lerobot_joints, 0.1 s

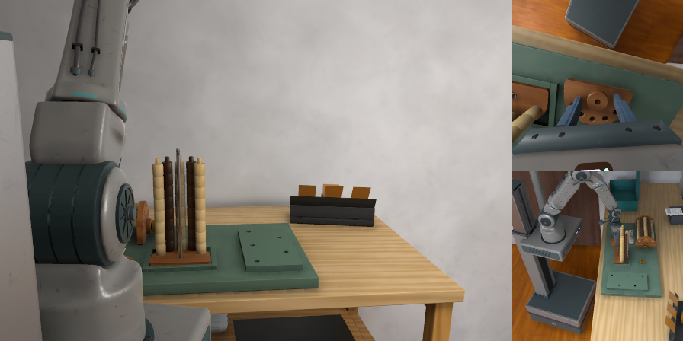R joints -9 32 17 126 -22 24 10, 426 160 55, 1 1 -100, -54 84 0, 58. Torso joints 546. Base. Camera -384 -264 431, 97 13 -21, 14 -99 1
{"j1.pos": -8.7, "j2.pos": 31.6, "j3.pos": 17.2, "j4.pos": 126.4, "j5.pos": -21.7, "j6.pos": 24.2, "j7.pos": 10.4, "grip.pos": 53, "t1.pos": 546.5, "forward.pos": 0.0, "left.pos": 0.0, "turn_left.pos": 0.0}

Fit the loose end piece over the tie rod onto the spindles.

{"j1.pos": -8.8, "j2.pos": 31.7, "j3.pos": 17.2, "j4.pos": 126.3, "j5.pos": -21.6, "j6.pos": 24.2, "j7.pos": 10.4, "grip.pos": 16, "t1.pos": 546.5, "forward.pos": -0.1, "left.pos": 0.0, "turn_left.pos": 0.0}
